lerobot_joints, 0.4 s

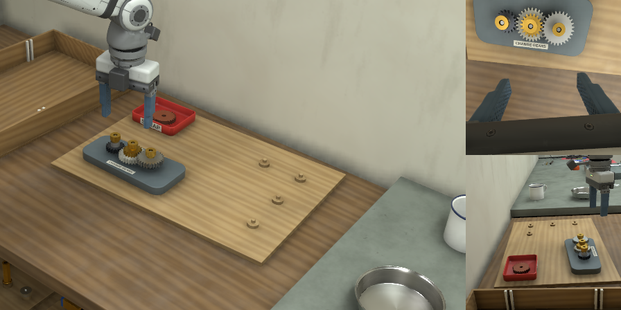R joints 18 18 99 0 62 149, 543 -155 176, 1 0 -100, 23 -97 0, 80. Torso joints 480. Base. Camera -466 -998 948, 72 43 -54, 55 -83 9
{"j1.pos": 17.8, "j2.pos": 18.4, "j3.pos": 99.3, "j4.pos": 0.2, "j5.pos": 62.0, "j6.pos": 149.1, "grip.pos": 73, "t1.pos": 480.0, "forward.pos": 0.0, "left.pos": 0.0, "turn_left.pos": 0.0}

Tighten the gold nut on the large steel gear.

{"j1.pos": 17.8, "j2.pos": 18.2, "j3.pos": 99.3, "j4.pos": 0.2, "j5.pos": 62.5, "j6.pos": 149.1, "grip.pos": 73, "t1.pos": 480.0, "forward.pos": -0.1, "left.pos": 0.0, "turn_left.pos": 0.0}
